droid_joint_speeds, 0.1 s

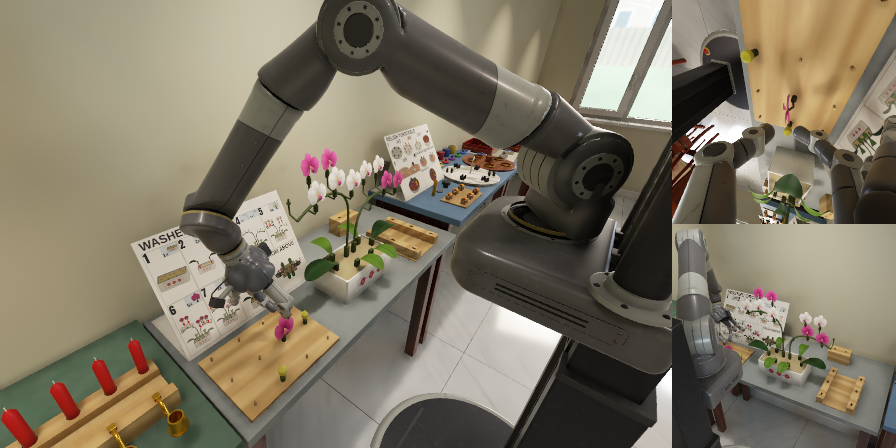R joints -41 58 -4 88 -25 67 19, 480 276 110, -20 -35 -91, 97 5 -23, 24, tips 0 -25 176, 30 125 157, 0 23 178, -30 122 159. Torso joints 839. Base. Camera 24 621 642, 56 -67 -48, -76 -65 3

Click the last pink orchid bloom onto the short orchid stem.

[-0.02, 0.05, 0.00, -0.07, 0.00, 0.02, 0.01, 0.84, 0.000, 0.000, 0.000, 0.000, 0.000, 0.000, 0.000, 0.000, 0.000, 0.000, 0.000, 0.000, 0.000, 0.000, 0.000, 0.00]
